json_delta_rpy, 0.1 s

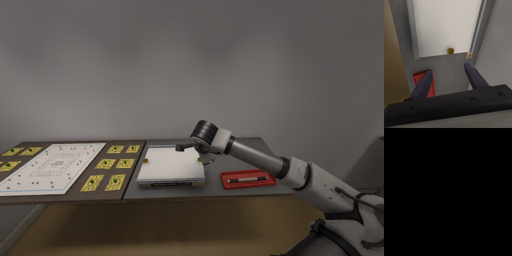R 671 -41 187, 51 -5 -86, 81 35 47, 70. Base. Camera 259 1 591, 84 1 -54, 1 -100 0

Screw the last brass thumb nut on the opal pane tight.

{}
